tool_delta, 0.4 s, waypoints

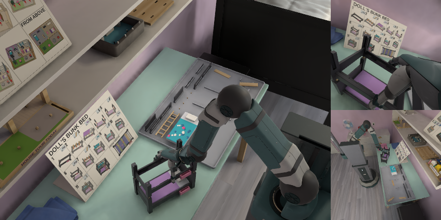R -16 1342 849, -22 96 -18, -56 3 83, 96, tips 16 -15 122, 22 110 121, 5 110 125. Base. Camera 1508, -1 75 66, 100 1 0

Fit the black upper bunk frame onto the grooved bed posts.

R503500486500500500499t497528503i499466506m500474502 B500500500
